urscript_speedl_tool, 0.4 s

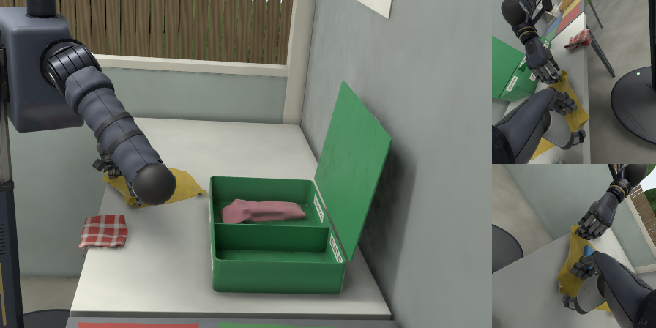R -257 803 1581, 19 98 8, -36 0 93, 44, tips 15 18 124, 21 76 125, 4 76 125, -13 77 122, -27 79 109. L -370 803 1742, 8 100 5, -53 0 85, 42, tips 15 -19 124, 21 -76 125, 4 -76 125, -13 -78 122, -27 -80 110. Base. Camera 832, 3 39 92, 100 -8 0

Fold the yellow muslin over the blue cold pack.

speedl(in_tool([0.002, 0.000, 0.017, 0.00, 0.00, 0.00]), a=5) # right
rq_move(138) # right
set_thumb([0.000, 0.000, 0.000]) # right
set_index([0.000, 0.000, 0.000]) # right
set_middle([0.000, 0.000, 0.000]) # right
set_ring([0.000, 0.000, 0.000]) # right
set_little([0.000, 0.000, 0.000]) # right
speedl(in_tool([0.002, -0.001, 0.019, 0.00, 0.00, 0.00]), a=5) # left
rq_move(132) # left
set_thumb([0.000, 0.007, 0.000]) # left
set_index([0.001, -0.005, 0.002]) # left
set_middle([0.003, -0.004, 0.000]) # left
set_ring([0.000, 0.000, 0.000]) # left
set_little([0.000, 0.000, 0.000]) # left
set_base([0.000, 0.000, 0.000])
